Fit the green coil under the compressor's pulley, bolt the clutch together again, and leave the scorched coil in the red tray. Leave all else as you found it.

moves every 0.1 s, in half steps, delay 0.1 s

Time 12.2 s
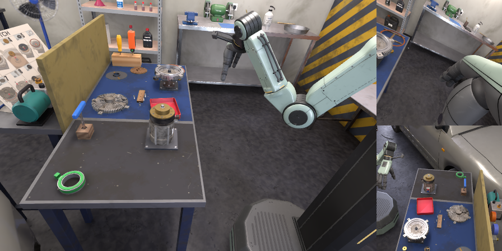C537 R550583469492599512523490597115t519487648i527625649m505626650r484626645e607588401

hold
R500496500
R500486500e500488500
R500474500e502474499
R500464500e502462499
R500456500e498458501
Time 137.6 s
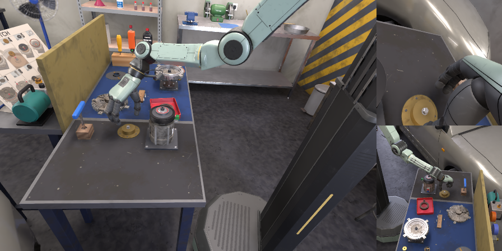C537 R449622422501600500430500428070t520511649i531601650m508601650r487548580e542542414

hold
R500512500
R500528500500498500500
R500536500
R500538500500498500500
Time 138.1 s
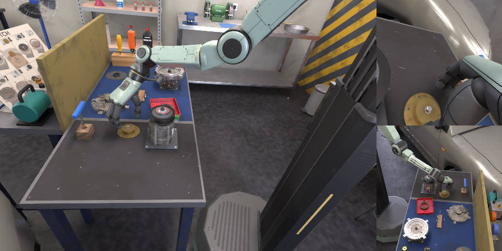C537 R449626422500600500431500428070t520511649i531601650m508601650r487548580e541541415

R500536500
R500530500t500502500i500498500m500498500
R500528500t500505500i500495500m500495500
R500522500m500495500
R500514500t500504500i500495500m500495500
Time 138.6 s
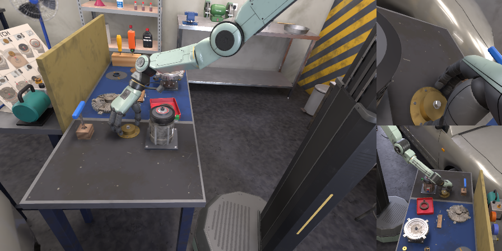C537 R449635422500600500431500427065t520514649i531598650m508598650r487548580e535536417

Rt500504500i500495500m500495500
Ri500495500m500495500
Rt500504500i500495500m500495500
Rt499504500i500495500m500495500
Rt500504500i500495500m500495500
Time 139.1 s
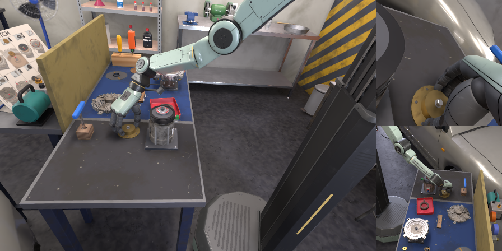C537 R449636422500600500431500428051t520519649i531589650m508589650r487548580e534535418

Rt500506499i500497499m500497499r500500499
Rt501521496i499490498m500491497r500500497
R502498499t503536491i498484497m499485495r500500496
R500482500t504539489i498481496m499482494
R500462500t504540488i498479495m499480493r500500496
R498442501i498478495
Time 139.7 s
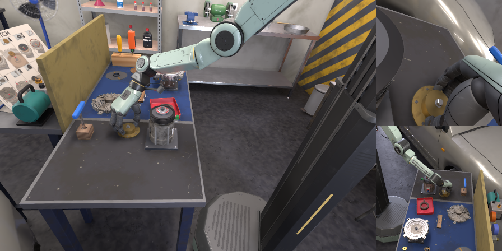C537 R449634422500600500431500427047t520522648i531589650m507588650r487548576e535537417

R502430499r500500497
R500420500r500501497
R500416500
R500414500r500501497
R502416499498502501500
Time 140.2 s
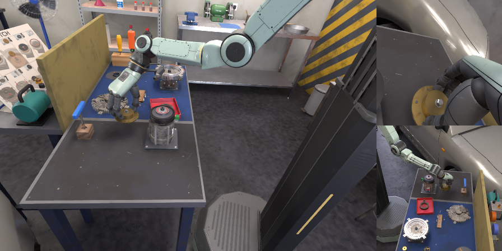C537 R449614422500600500431500428047t520522649i532588650m507588650r487549571e544543413

R512418497r500501497
R528422495
R552438489
R575458482t503539488r500502499
R592478477499500498500
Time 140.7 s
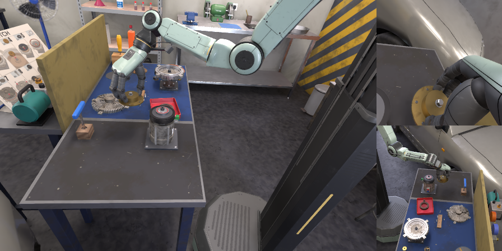C537 R458594420499600500430499428047t520522649i532588650m507588650r487550568e552547411

R598492476
R595500478
R588502478499500498500
R565508484
R537516491
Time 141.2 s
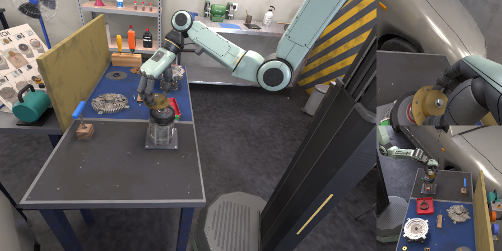C537 R483592414499600500430499429047t520522649i532588650m507588650r487552567e574555402

R514514496
hold
hold
hold
R503502501497500499500
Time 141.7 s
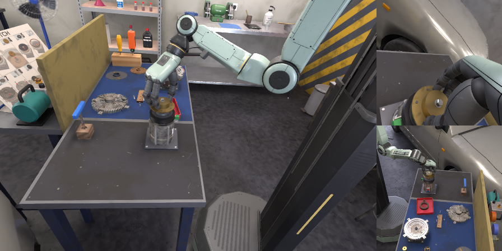C537 R485595413500600500430500428047t520522649i532588650m507588650r487552567e578556400

R503508501497500497500
R501512502497500499500
R500512500
R500514500
R500514500
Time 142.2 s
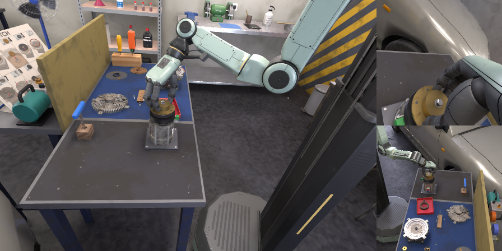C537 R486598413501600498430499428046t520522649i532588650m507588650r487552567e578556400

R500512500
R502510499
R500506500
R500502500
hold
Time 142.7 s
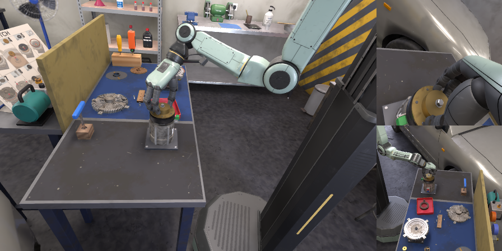C537 R486601413501600498430499428047t520522649i532588650m507588650r487552567e578556400

hold
R500504500
R500510500
R500514500
R500514500i496478494m501480493
R500516500
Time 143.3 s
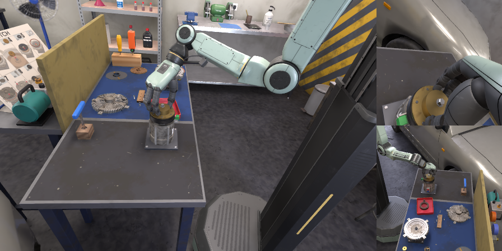C537 R486602413500600498430499428046t520522649i532588650m507588649r487552567e579556400

R500514500
R503506501
R503500501i498480495m499480494
R501498502
hold
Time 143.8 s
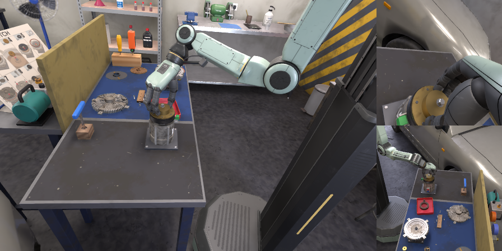C537 R486602413500600498430499428047t520522648i531588650m508588649r487552567e579556400

hold
Rt501521496i499490498m500490497
R500498500t501500500i500499500m500499500
Rt500499500i500501500m500501500
hold
Rt500500499i500501500m500501500
hold
Rt500496500i499504500m500504500r500500501
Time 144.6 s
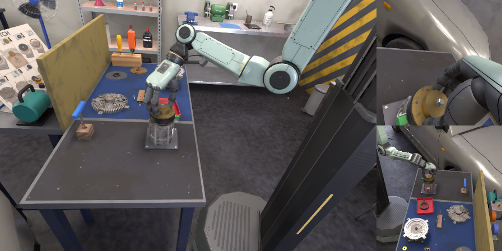C537 R486602413500600498430499428052t520519648i532590650m507591650r487552567e579556400

Rt500493500i499509499m501509499r500498505
Rt500491501i499511500m501511500r500499506
Rt500495500i500507500m501507500r500499506
Ri500502500m500502500r500499506
R500496500r500498505
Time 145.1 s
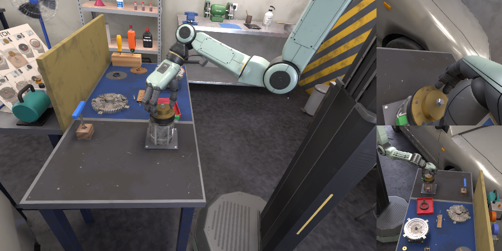C537 R486602413500600498430499428071t520511649i531601650m508601650r487551574e579556400

R500482500500504500500m500499500r500498505
R500464500500508500500
R500440500500514500500
R493424499500518500500t500503500i500498500m500498500
R462440498500522500500t500506500i500494500m500495500
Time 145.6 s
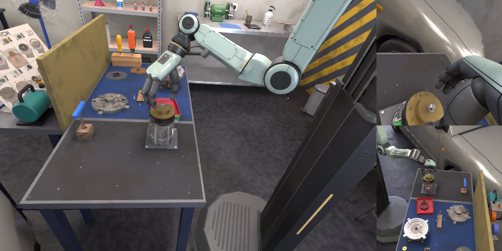C537 R485591413500600498425499434069t520511648i531600650m508600650r487548580e579556399

R428466500499526498500t500510500i500491500m500492500
R409494499499526498500t500511500i500489500m500490500
R400514499500522500500t500511500i500489500m500489500
R400522499503520501500t500509500i500494500m500489500
R402520498503522501500t500507500i500496500m500495500
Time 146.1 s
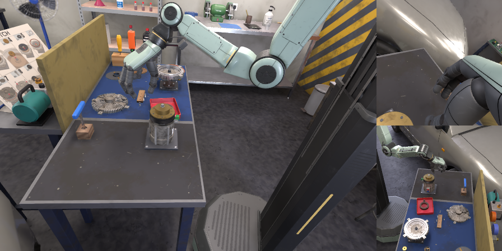C537 R464587413501600498412500453042t520525648i531586650m508587650r487548580e567553403

R403520497502522504500t500501500i500496500m500497500
R402520500502522504500t499502500i500497500m500499500
R400522500501522502500t500506499i499497500m500495499r500500499
R400522499501522502500t500499500i500499500m500499500r499500500
R400522499502522504500t500502500i500499500m500499500r499500500
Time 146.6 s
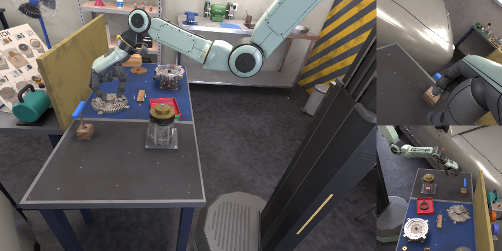C537 R437592413501600499404501472030t520532648i530581650m508580649r487548579e549547405

R402522498503522503500t500498500i500501500m500502500r500500501
R410520498503520503500r501500500
R421516498502518504500t500499500
R437514500501514502500
R457510501501510502500
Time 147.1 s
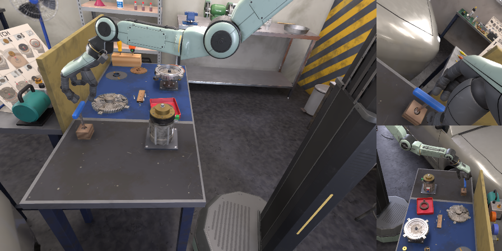C537 R413597412501600499400501490032t520530648i530582650m508582649r487548580e528534405

R477506501
hold
hold
hold
hold
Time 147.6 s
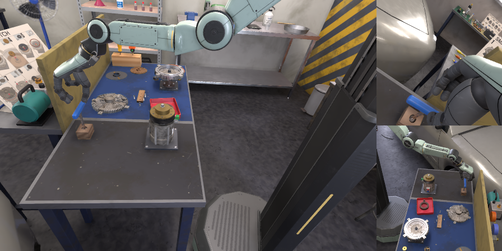C537 R408598412500600500400500493033t520530648i530582650m508582649r487548580e522529405

hold
R501502502
hold
R500500500
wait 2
R500514500
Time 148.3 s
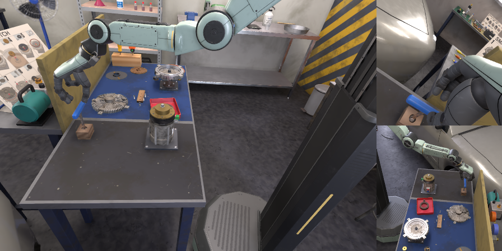C537 R408599412500600500400500493033t520530648i530582650m508582649r487548580e522529405

R500528500500498500500
R497534499
R497534499500498500500i500499500m500499500
R500534500t500504500i500496500m500496500
R500530500501498502500
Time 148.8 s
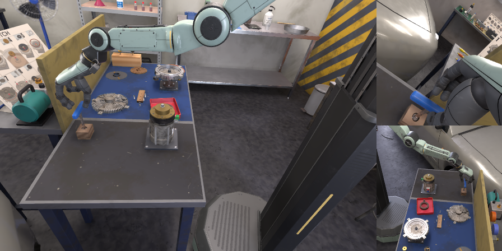C537 R408606412500600500400500492033t520530648i530582650m508582649r487548580e519526405

R500514500501498502500i500496500m500496500
R500504500t500503500i500496500m500496500
R500500500i500496500m500496500
Rt500503500i500495500m500496500
Rt500503500i500495500m500496500
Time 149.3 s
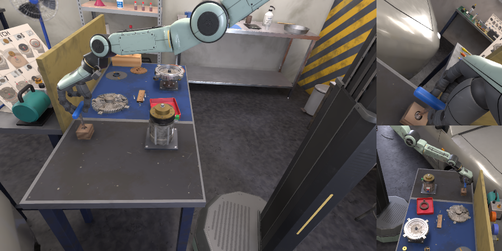C537 R408610412500600500400500491021t520535648i530576650m508575649r487548580e518524406

Ri500495500m500496500
Rt500503500i500495500m500496500
Rt500498500i500499500m500496500
Rt500501500i500499500m501500500
Rt500508498i499496499m500498499r500500499
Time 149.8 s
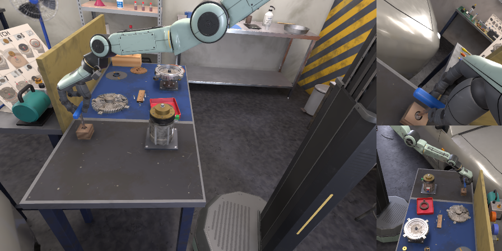C537 R408609412500600500400500491015t520536649i531570650m508570650r487548580e518524406

R500498500t501516495i499493497m500496497r500500496
R500482500t502519494i498491496m499492496
R500462500r500500496
R500448500i498490497m499491497r500500497
R502438499t502517495i499490497r500500497
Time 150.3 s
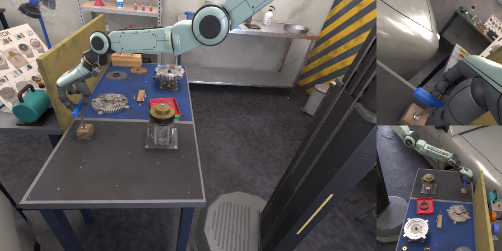C537 R408606412500600500400500491012t520539648i530570650m508570649r487548576e520526405

R511436500r500500497
R520438500499502498500m500492496r500501497
R535444501
R546444500500502500500r500501497
R553446502500504500500
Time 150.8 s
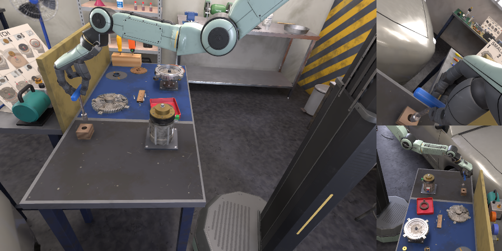C537 R412589412500600500400500492011t520539648i531569650m508570650r487549571e527533404

R559442501499504498500
R565438501499504498500r499501498
R574438501499506498500
R586442503499506498500
R594452502501506497500
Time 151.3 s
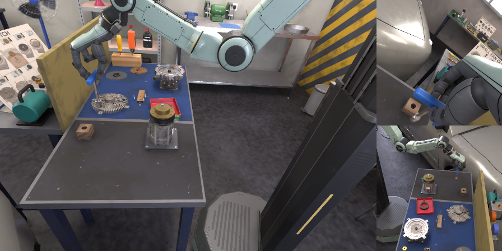C537 R429573412499600500400499496011t520539648i531569650m509570649r486551568e541543403

R600464501501506497500
R602478501499504498500
R605488502499504498500
R607498501498506496500
R607504501498506496500
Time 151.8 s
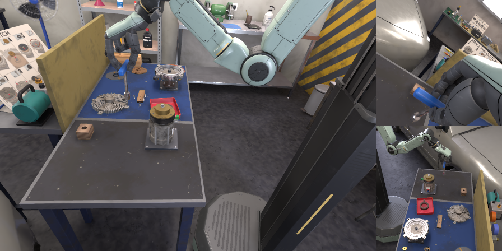C537 R457564413498600500400498501011t520539648i531569650m509570649r486551567e560552400

R603508502499504498500
R594508502501504497500
R574506501501504497500
R550504501
R524504501
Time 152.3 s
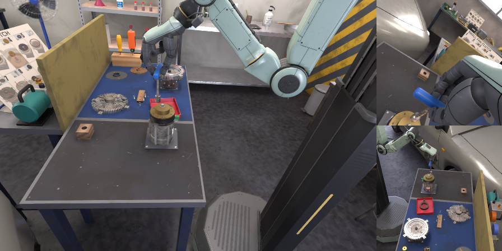C537 R483565413498600501400498506011t520539648i531569650m509570649r486551567e583556396

R504502500499500498500
hold
R500500500
hold
hold
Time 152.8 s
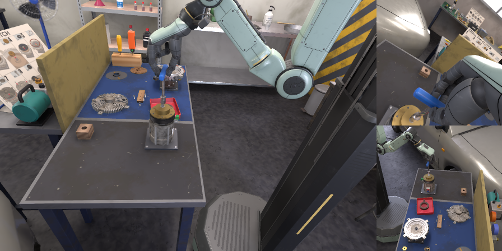C537 R486566413499600500400499506011t520539648i531569650m509570649r486551567e585556395

hold
R500498500
hold
hold
R500504500500502500500
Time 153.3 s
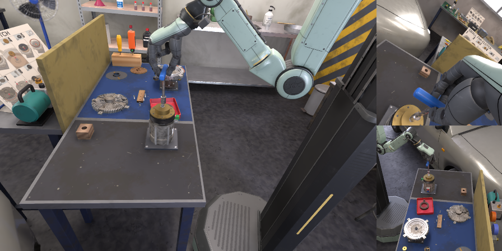C537 R486566413499600500400499506011t520539648i531569650m509570649r486551567e585556395

R498508501501504502500t503518495r500501500
R498508501
R498506501
R498504501
R500506500
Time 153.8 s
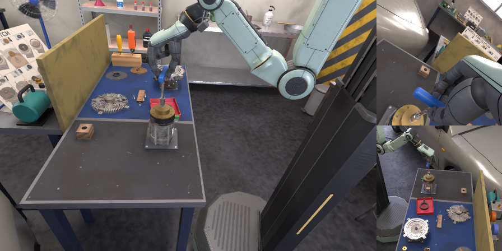C537 R485568413499600501400499508011t520539648i531569650m509570649r486552567e587557394

R502508499
R502508499
R500504500
hold
hold
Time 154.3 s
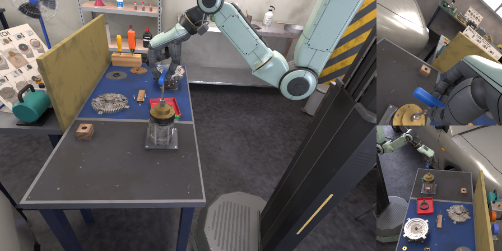C537 R485570413499600501400499508011t520539648i531569650m509570649r486552567e588557394

hold
R500500500500512500500
R500500500500526500500
R500500500502542499500
R502498499502554499500
R502498499500558500500
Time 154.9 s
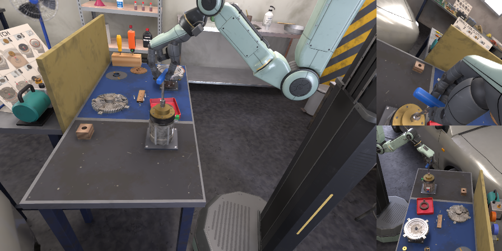C537 R485570413499600501404499527011t520539648i531569650m509570649r486552567e589557394

R500498500500558500500
R500500500500558500500
R500500500500558500500
R500498500500558500500
R500498500500556500500
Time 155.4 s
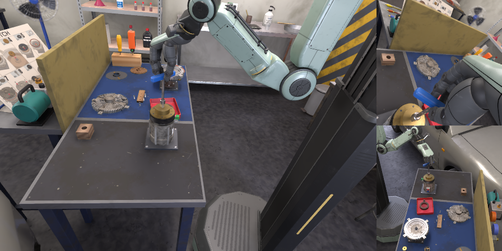C537 R486570413499600501437499577011t520539648i531569650m509570649r486552567e582556393

R498498501500546500500
R498500501501534497500
R500500500501518497500
hold
hold
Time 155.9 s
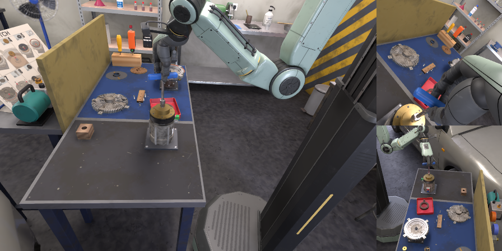C537 R485570413500600502464498593011t520539648i531569650m509570649r486552567e575555392

Rt502513496i499493498m499493497
R500498500t501504499i500498499m500498499
Rt500499500i500501500m500501500
R500498500
R500496500i500501500m500501500
R500494500t500499500
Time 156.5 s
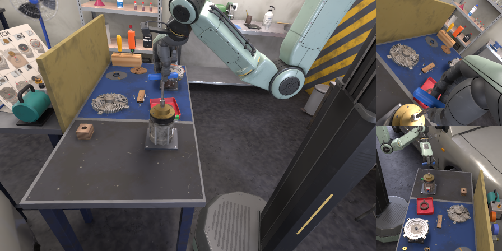C537 R486570413500600502464499593015t520537649i531571650m509571650r486552567e575555392

R500482500t500497500i500503500m500503500
R500470500t499500500i499497500m500498500r501497513
R500470494500494500500i499494500m500495500
R499478487500486500500t499501500r500498510
R498488479501476502500i500493499m499494499
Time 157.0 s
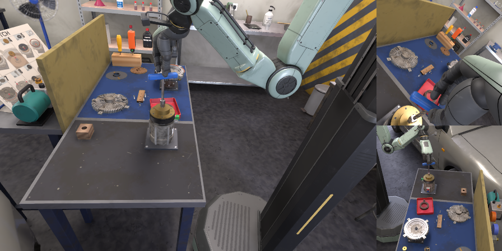C537 R486564413500600502462498593015t520536648i531570650m509571650r487548577e572555391

R498496475501470502500i500495500m500494500
R499500472501468502500i500496500m500495500
R497502471502466504500t501504500i500499500m500500499
R497502471502466504500t501509498i499497498m499498498r500500498
R497500471502468504500t500503500i500499500m500499500r501500500
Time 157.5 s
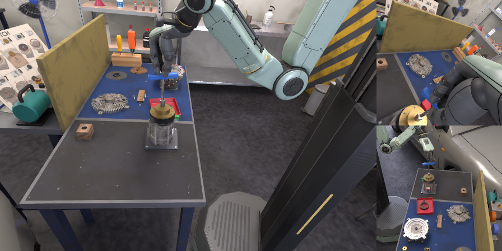C537 R485563406498600503439496579006t519537649i531562650m508563650r486548580e578556391

R497500471501468502500t500504500r500500501
R497502471503466501500i501501501r500500501
R496506476502470504500t500504501
R497512482501476502500t500504500
R495522498500486500500t500505500
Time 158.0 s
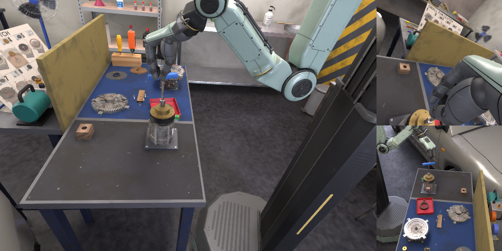C537 R483564398494600504416493554000t520544649i531562650m508562649r487548580e586557392

R490530513498494501500t500506500
R486520530t500503499i499498499m500499499
R486506538t500506498i499496499m499497499r500500497
R485500537t501509497i499495498m499495498r500500496
R487500531t500503499i500499499m500499500
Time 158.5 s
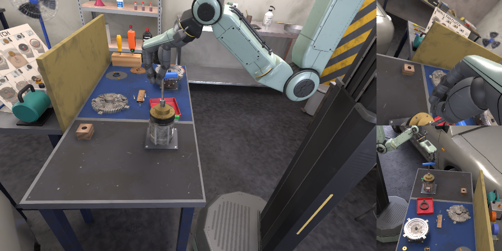C537 R480568404494600503414494551000t520549648i531561650m508561649r487548578e586557393

R486500530r500500497
R487500531r500500497
R494500544r500501497
R503500555
R511500547
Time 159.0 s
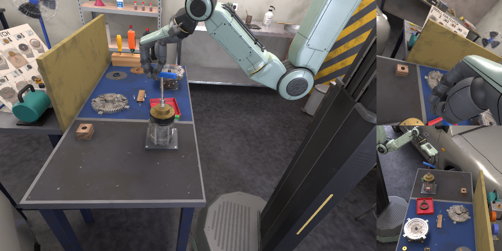C537 R478568412494600503414494551000t520549648i531561650m508561649r487549573e583556394

R516498532
R512498514
Ri499497500m500497500
R502502499502500499500i499496500
R500502500t500504499i499495499m499497499r500500501
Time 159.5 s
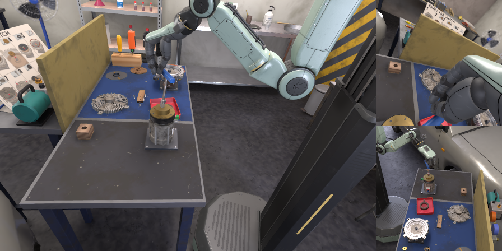C537 R480568420494600503414493551000t520549648i531561650m508561650r487549573e585556394

Rt501508498i499494498m499496498r500501499
R503500501t501507498i499496498m499497498r500501497
R514500507500498500500t501508497m500497498
R527500513500494500500t501508497i498496498m500496498r500501497
R545500505500490500500t501506498i499498499m500498499r500501498
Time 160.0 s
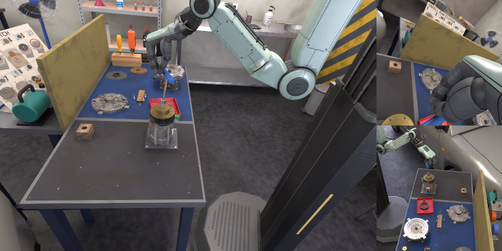C537 R481568421494600504414493550000t520549648i531559650m508560649r486550570e586557394

R560498492500488500500t501508498r500501498
R556500472500488500500t501508497i499497498m499497498
R541500453500488500500
R517500441500488500500t501508497m500497498
R492500438500488500500i498494498m500496498
